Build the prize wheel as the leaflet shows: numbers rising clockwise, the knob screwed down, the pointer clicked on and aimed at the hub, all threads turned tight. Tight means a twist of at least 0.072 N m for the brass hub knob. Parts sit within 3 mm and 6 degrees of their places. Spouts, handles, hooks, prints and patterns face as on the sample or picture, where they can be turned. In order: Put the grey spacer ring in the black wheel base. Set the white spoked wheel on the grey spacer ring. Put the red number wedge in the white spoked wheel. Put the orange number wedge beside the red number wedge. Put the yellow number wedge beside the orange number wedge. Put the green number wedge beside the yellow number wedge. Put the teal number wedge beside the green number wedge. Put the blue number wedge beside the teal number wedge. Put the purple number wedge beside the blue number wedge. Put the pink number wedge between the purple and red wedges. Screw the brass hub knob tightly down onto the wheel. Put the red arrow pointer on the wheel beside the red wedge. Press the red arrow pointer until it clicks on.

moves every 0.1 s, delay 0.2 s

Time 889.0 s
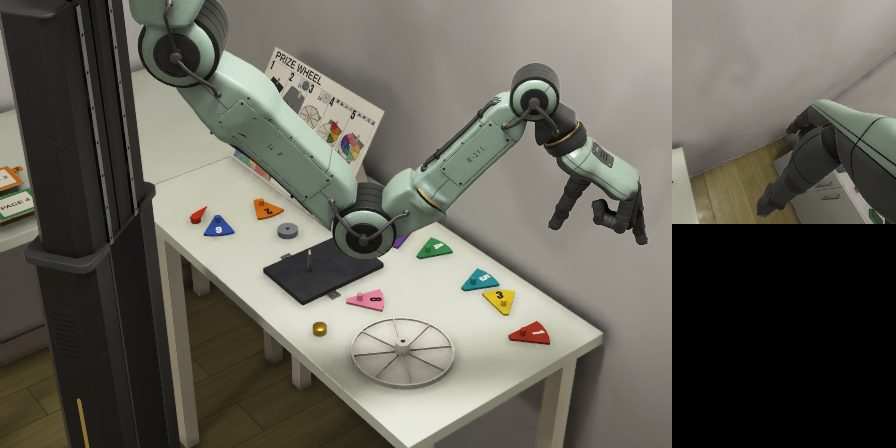C535 R602744602500600500595500470081t520487647i520621650m508552590r487548580e510747611

R500489500e497485500
hold
hold
hold
hold
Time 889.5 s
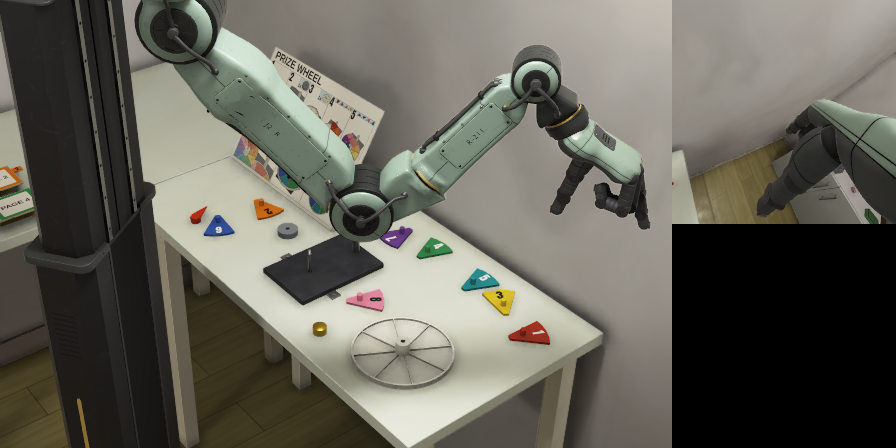C535 R602738602500600500595500470081t520487647i520621650m508552590r487548580e509739611

hold
R493503506500499500500t500503501i500498500
R486507514500498500500t500506501i500495500
R477512524500497500500t500509501i500492500
R470515532500496500500t500510501i500495499
R465519537500495500500t500510500
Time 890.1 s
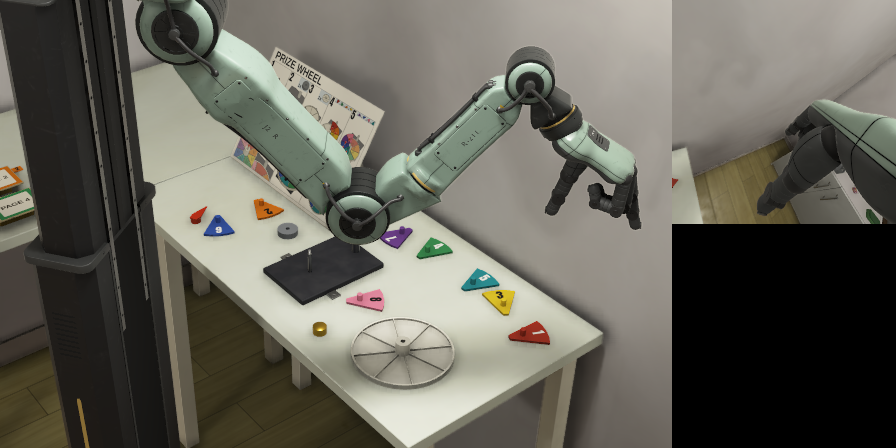C535 R599740605500600500596500472075t520490648i520615651m508552590r487548580e507741612

R463520539500495500500t500511500i500496499
R462520540500495501500t500510500i500493500
R462520540500494501500t500510500i500490500
R463521540501494501500t500502500i500498500
R463521539501495501500t500514499i500487499m500500497r500500497
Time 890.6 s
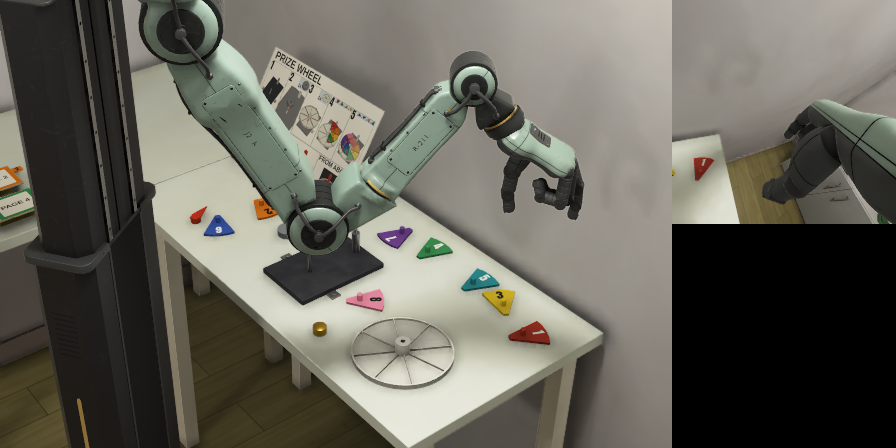C535 R581749625501600499598499480055t520506649i520606650m508552590r487548580e489753620

R462520539500495501500t500499500i499500500m500500499r499500500
R462520540500494501500t500502500i500497500m500500501
R462521540501494501500t500498500i500502500m500500502r500500502
R463520539501495500500m500500501
R463520539501495500500
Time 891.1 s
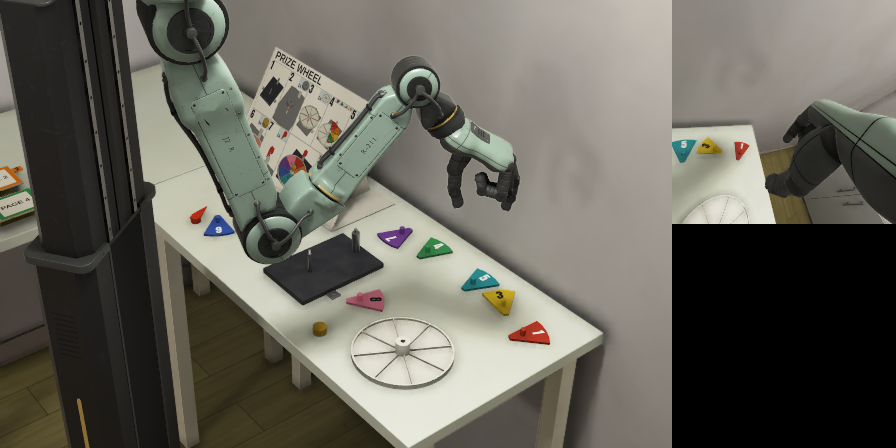C535 R562760645500600499599499489041t520515649i520597650m508552588r486548579e468760624

R462520539501494501500
R462521539500494501500
R463521539500494501500
R463520540501495501500
R463520540501495501500
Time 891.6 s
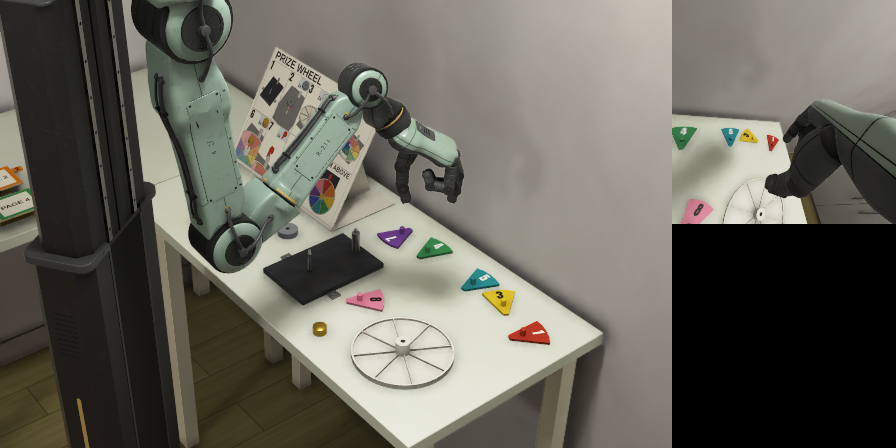C535 R539772669501600499600499501042t520514649i520597650m508552590r487548580e452763621

R463521539501494501500
R463521539501494501500
R462520540501495501500
R462520540501495501500
R463520540501494501500
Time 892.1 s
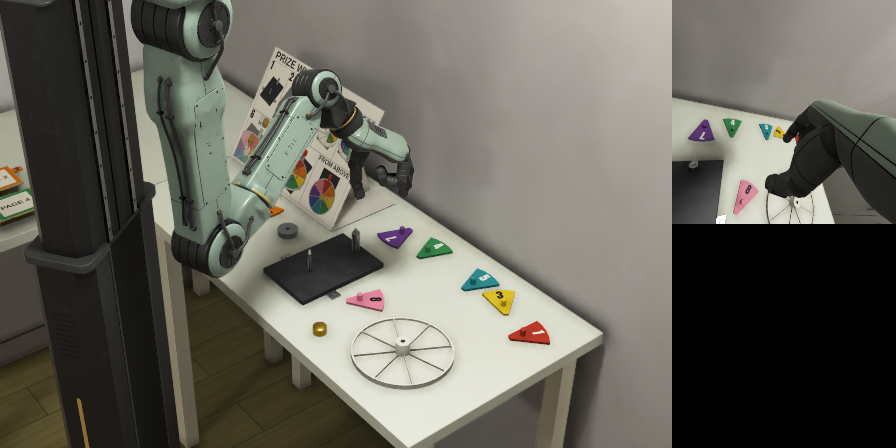C535 R518783691500600499599500511042t520514649i520598650m508552590r487548580e446763618

R463520540501494501500
R463520540501495501500
R463520540501495501500
R463520540501494501500
R463520540500494501500
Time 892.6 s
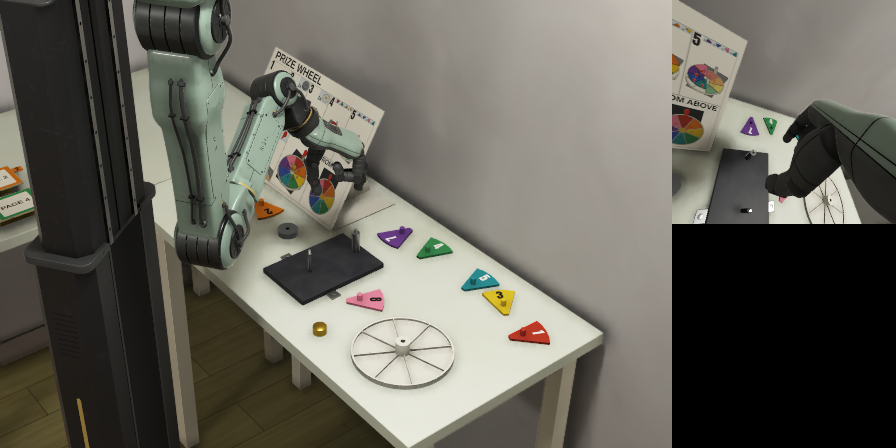C535 R499793710501600499598500520042t520514649i520598650m508552590r487548580e446763623

R466518538500495501500
R469516534501496501500
R477512525501497501500
R486507516501497501500
R494503508
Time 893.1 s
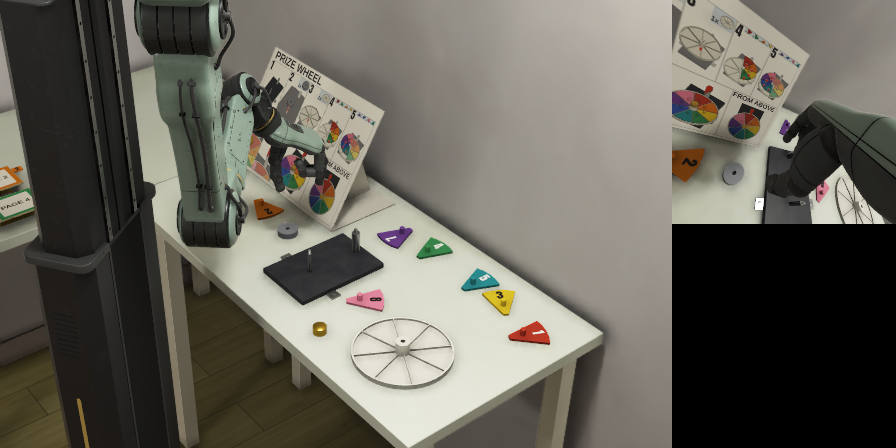C535 R478805733500600499595500530042t520514649i520598650m508552590r487548580e445761635

hold
R500500500500500500500
hold
hold
R500507500
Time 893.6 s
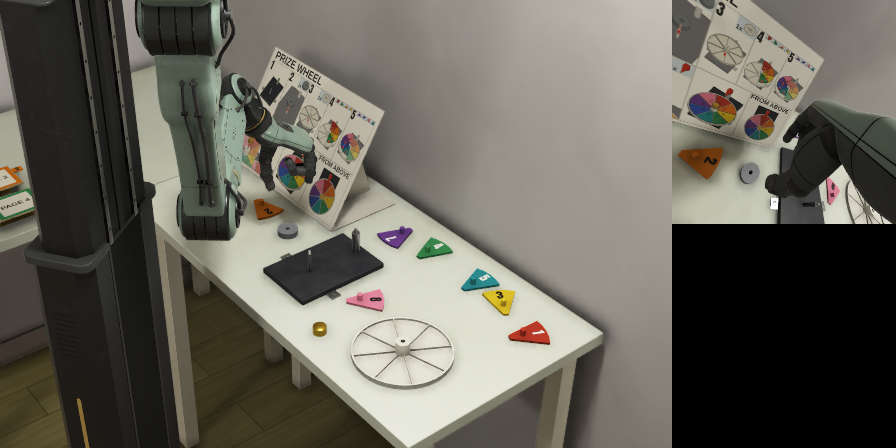C535 R474807737500600500595500532042t520514649i520598650m508552590r487548580e444761638

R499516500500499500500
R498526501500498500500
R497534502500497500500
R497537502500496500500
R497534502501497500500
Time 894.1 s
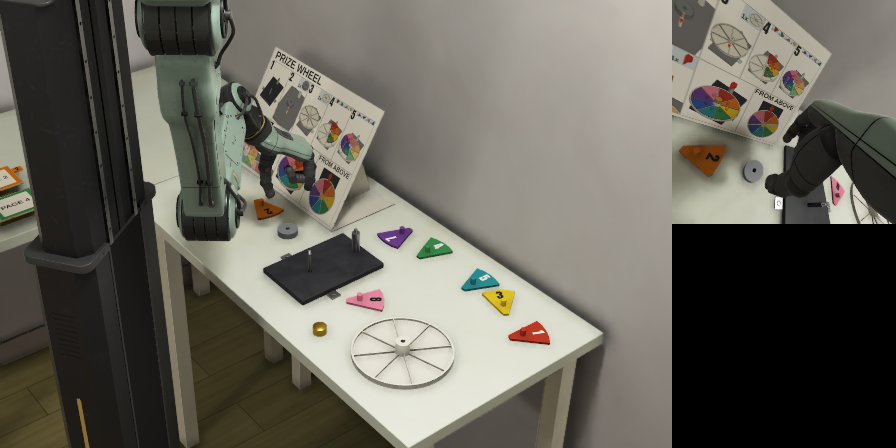C535 R473814738500600500594500534042t520514649i520598650m508552590r487548580e444761638

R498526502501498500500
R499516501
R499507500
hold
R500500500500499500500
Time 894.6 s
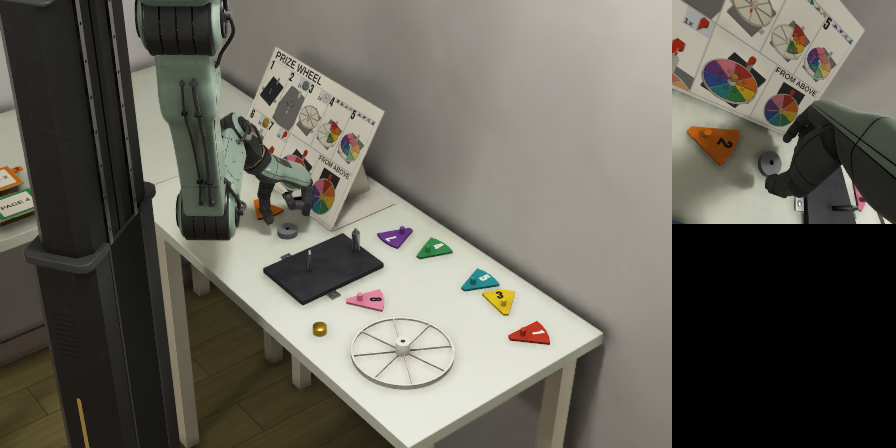C535 R472830739500600500592500538042t520514649i520598650m508552590r487548580e444761638

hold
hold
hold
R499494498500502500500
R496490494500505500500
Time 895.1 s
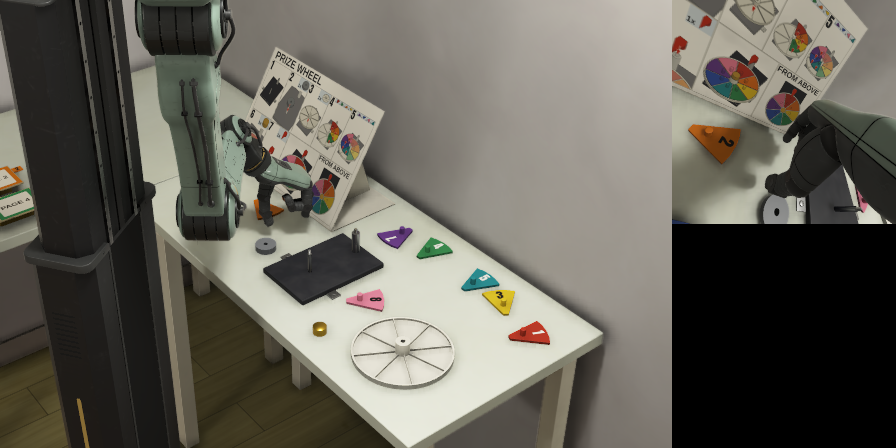C535 R472830739500600500592500539042t520514649i520598650m508552590r487548580e444761638

R490493487500508500500
R484499479500509500500
R482503476500510500500
R483505478500509500500
R488507485500506500500
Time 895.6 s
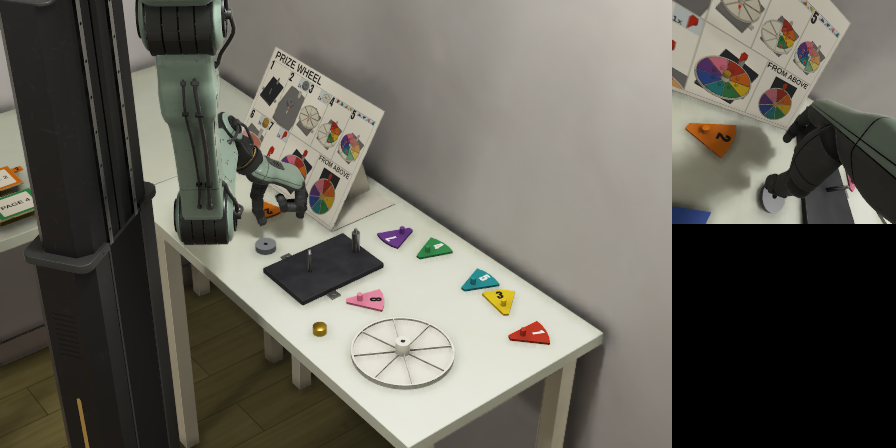C535 R468828733500600500596500529042t520514649i520598650m508552590r487548580e443761635

R494509492499504501500
hold
R500502500
hold
hold
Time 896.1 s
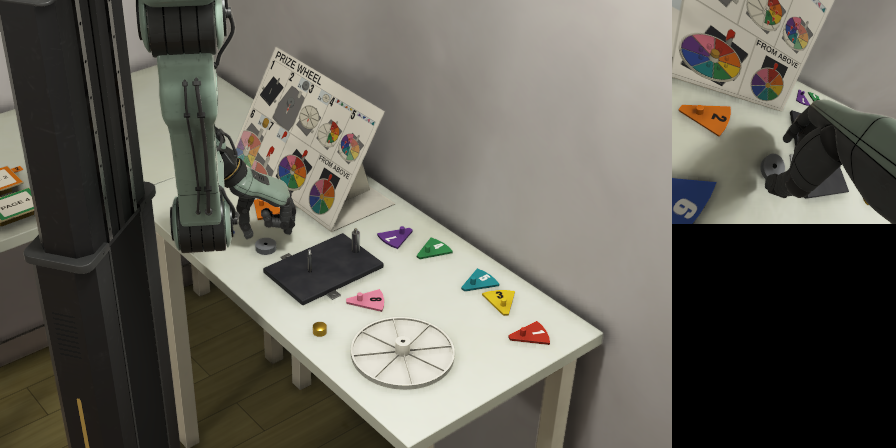C535 R462831726500600500598500518042t520514649i520598650m508552590r487548580e442762632

hold
R497500497
R494500494
R496500495
hold
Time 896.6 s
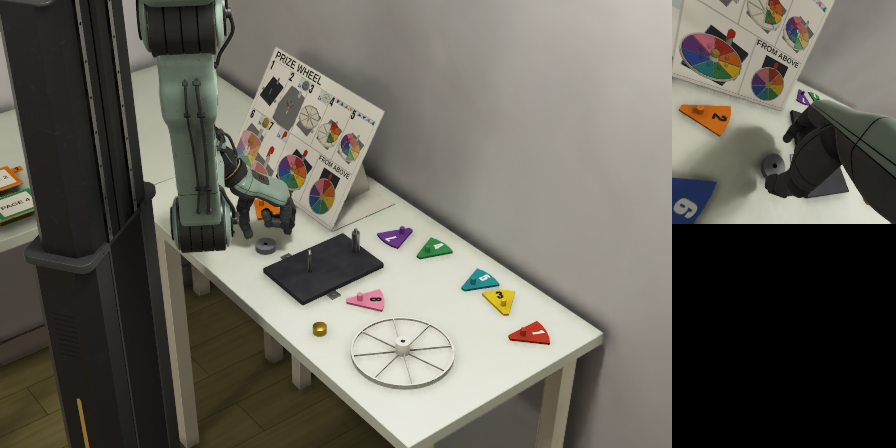C535 R462831726500600500598500518042t520514649i520598650m508552590r487548580e442762631

hold
hold
hold
hold
R500507500t500502500i500498500
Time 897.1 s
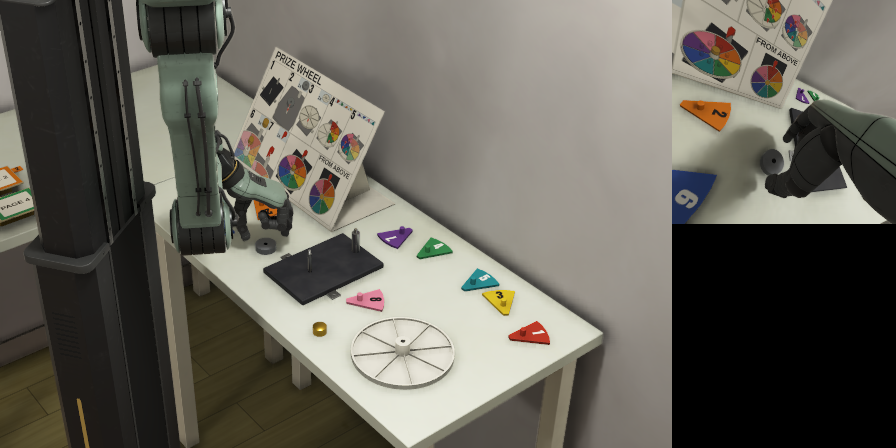C535 R461831725500600500598500519042t520514649i520598650m508552590r487548580e442762630

R500514500t500505500i500495500
R500515500
R500513500t500505500i500495500
R500508499t500504500i500495500
Rt500504500i500495500
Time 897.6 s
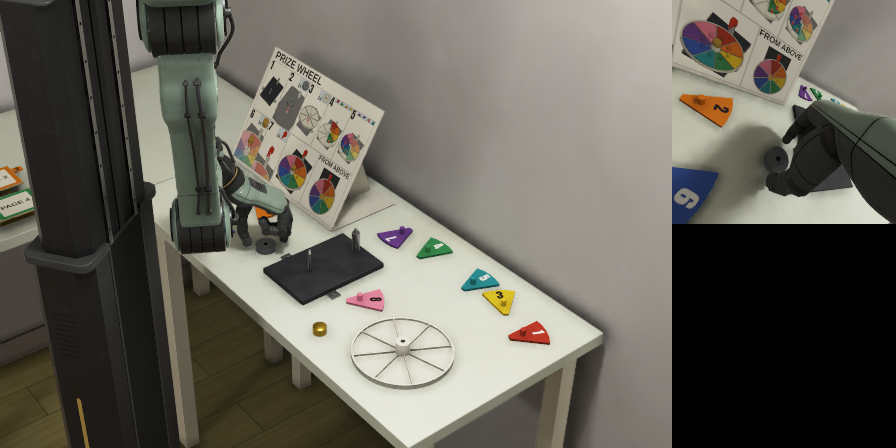C535 R461836725500600500598500519036t520518649i520594650m508552590r487548580e442762631

Rt500504500i500495500
Rt500504500i500495500
Rt500504500i500495500
Rt500504500i500494500
Rt500504500i500494500
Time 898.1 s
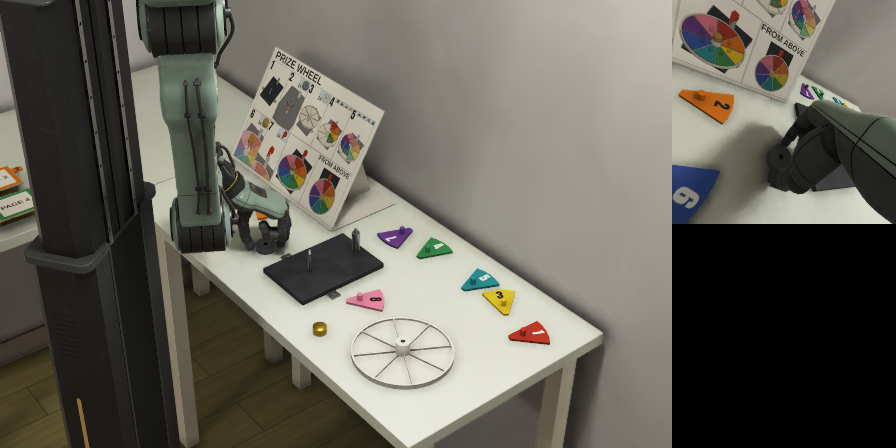C535 R461838725500600500598500518028t520524649i520588650m508552590r487548580e442762631

R500501500t500502499i500496499
Rt500508498i501491498m500500498r500500498
R500501500500500500500t501514497i502486496m500499496r500500496
R500499500t501516497i502485496
R500490499500502500500i502485497m500500496r500500496
R503479497500505500500m500500496r500500497
R511470489500511500500m500500496r500500497
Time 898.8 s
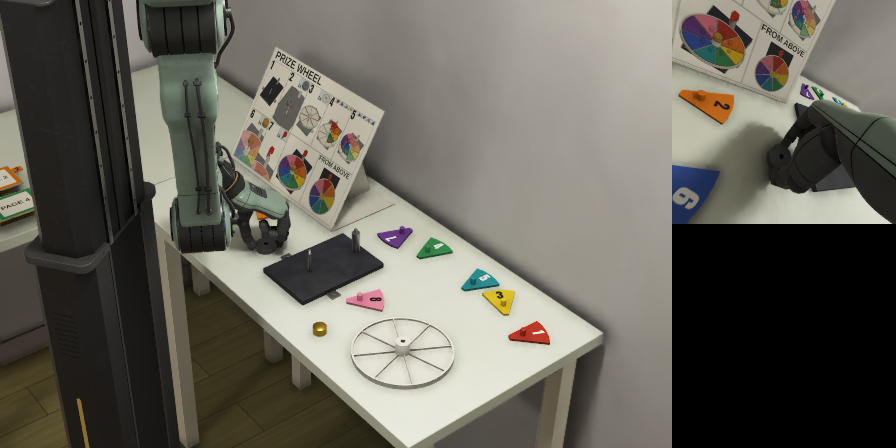C535 R461838725500600500598500519022t520526648i520584650m508552587r487549577e442762631

R521467479500516500500m500500496r500500497
R531472469500520500500
R538479462499523500500m500500496r500501497
R538484462499523500500
R533488466499520499500m500501497r500501497
